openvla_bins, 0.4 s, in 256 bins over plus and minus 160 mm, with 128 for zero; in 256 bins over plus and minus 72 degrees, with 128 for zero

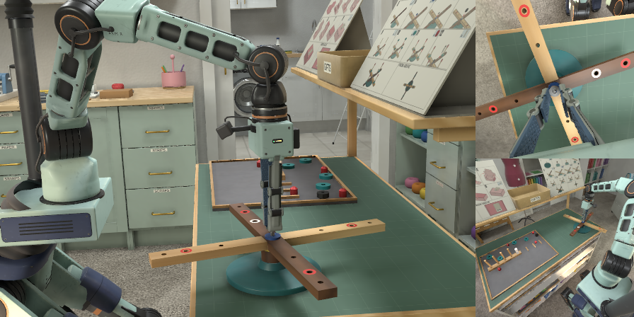R 64 108 1047, 4 97 22, -21 -21 95, 22. Base. Camera 1204, -4 -97 -22

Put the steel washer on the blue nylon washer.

128 138 130 128 128 128 18 128 128 128
